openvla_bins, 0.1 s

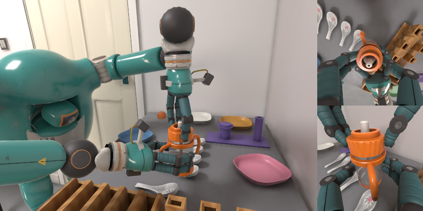R 54 121 468, 88 8 46, 44 21 -87, 55, tips 0 -39 145, 12 32 146, -12 33 146. L 53 58 454, 6 96 26, 17 25 -95, 51, tips 0 34 145, 12 -34 146, -12 -34 146. Base. Camera 368, -5 -96 -28

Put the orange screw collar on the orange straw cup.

128 128 128 128 128 128 81 128 128 128 128 128 128 128 128 128 128 128 128 128 128 128 74 128 134 131 128 123 130 128 123 130 128 128 128
